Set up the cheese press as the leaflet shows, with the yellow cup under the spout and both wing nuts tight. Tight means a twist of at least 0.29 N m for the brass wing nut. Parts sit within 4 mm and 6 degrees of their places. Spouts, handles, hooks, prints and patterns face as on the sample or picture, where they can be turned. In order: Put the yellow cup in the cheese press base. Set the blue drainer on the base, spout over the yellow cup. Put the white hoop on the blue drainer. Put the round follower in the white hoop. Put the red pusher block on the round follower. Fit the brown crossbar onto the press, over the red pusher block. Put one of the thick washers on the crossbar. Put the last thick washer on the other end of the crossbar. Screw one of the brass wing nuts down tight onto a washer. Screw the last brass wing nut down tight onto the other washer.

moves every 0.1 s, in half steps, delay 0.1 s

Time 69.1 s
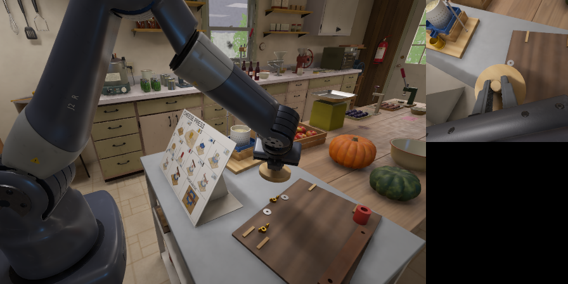C526 R546589384524577559593499464017e471485336

R489456602502498499500
R489462602
R488464604
R488470604
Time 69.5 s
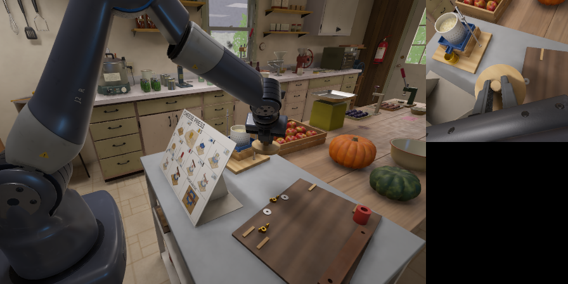C526 R543579407524577559593499464017e467484345

R489474606
R489480606501498502500
R489482609
R489486609
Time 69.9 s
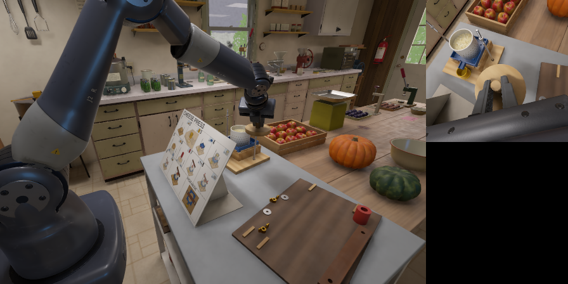C526 R541574430523577559594499465017e466487355

R489486609
R489488609
R489488609
R489490609502498499500
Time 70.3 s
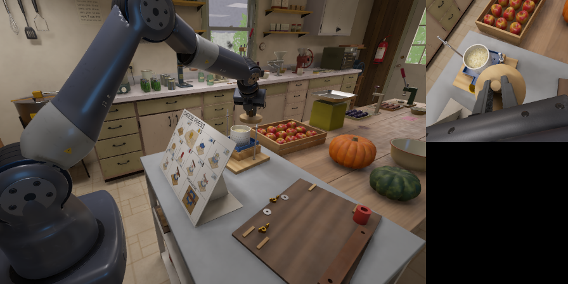C526 R539572455522577559594499465017e467494367

R488492607
R489506602
R491522596
R492546582
